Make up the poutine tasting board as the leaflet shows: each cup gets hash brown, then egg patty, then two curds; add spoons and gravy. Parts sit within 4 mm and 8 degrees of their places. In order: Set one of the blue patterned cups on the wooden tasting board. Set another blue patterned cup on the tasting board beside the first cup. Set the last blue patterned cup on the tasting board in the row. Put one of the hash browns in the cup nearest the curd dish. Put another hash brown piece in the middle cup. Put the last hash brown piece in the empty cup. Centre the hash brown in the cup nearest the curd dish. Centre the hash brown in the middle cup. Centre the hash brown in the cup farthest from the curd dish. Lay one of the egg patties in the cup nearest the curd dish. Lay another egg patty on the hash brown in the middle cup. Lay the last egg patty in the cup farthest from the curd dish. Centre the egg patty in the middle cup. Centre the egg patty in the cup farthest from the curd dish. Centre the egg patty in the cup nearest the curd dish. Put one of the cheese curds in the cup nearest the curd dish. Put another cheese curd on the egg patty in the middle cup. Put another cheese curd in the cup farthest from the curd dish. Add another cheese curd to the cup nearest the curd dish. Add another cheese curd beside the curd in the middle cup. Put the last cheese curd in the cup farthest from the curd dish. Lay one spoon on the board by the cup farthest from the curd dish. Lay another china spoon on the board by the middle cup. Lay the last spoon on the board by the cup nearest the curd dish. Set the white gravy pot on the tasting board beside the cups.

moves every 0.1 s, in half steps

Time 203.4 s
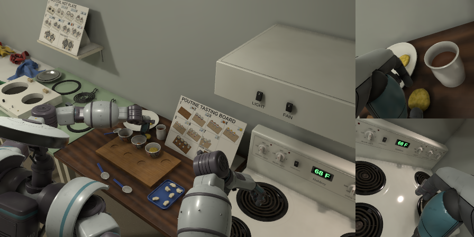C535 R549726448500600500597500524119t521486652i530630654m506630655e496711336 L450803643500600500485500401029t524476634i525408636m509446593e333738594

L500522500
L500520500
L500522500t501500500
hold
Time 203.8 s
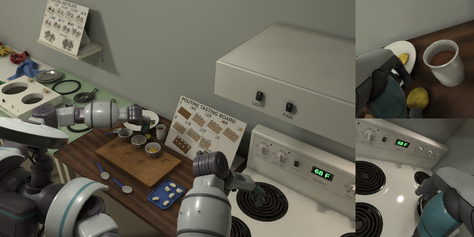C535 R549726447500600500597500524119t521486652i530630654m506630655e496710336 L450804643500600499486499401028t523476632i525408636m509446593e334739594

hold
hold
L498502501t502501501
L498484501
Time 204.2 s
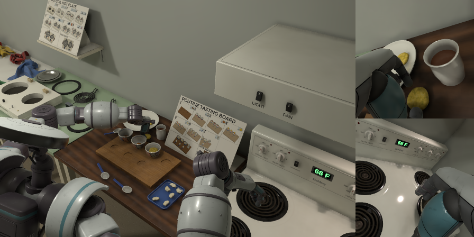C535 R549727448500600500597500524119t521486652i530630654m506630655e496711336 L450804643499600498486498401029t524476633i525408636m509446593e333739594

L500468500504490499500e501482502
L501456498504478499500e515476502
L501468496502462499500t499500500e533486499
L501488498502448499500e553498495
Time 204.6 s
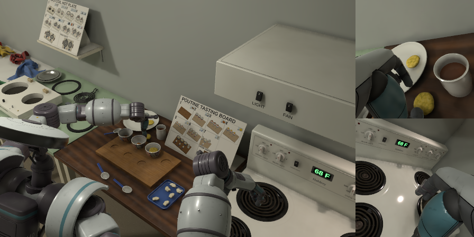C535 R549726448500600500597500524119t521486652i530630654m506630655e496711336 L450797642501600500507500400029t525477633i525408636m509446593e336736594

L502498499500438500500e564504492
L504502499501434502500
L501502498501432502500
L501500496501432502500e574510483
